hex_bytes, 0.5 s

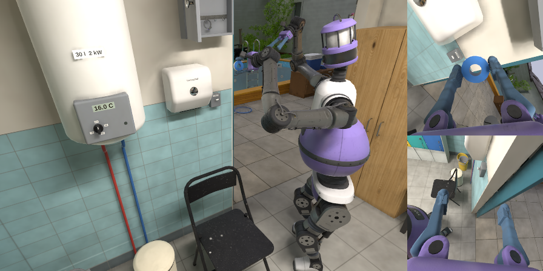R 443 168 1547, -74 63 -26, -29 5 96, 100. L 177 217 1244, -57 29 77, 2 -93 37, 52. Camera 1622, -3 45 89, 100 6 0

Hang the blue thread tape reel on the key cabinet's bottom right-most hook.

800800800800800800000841DE58F96778FE67F896
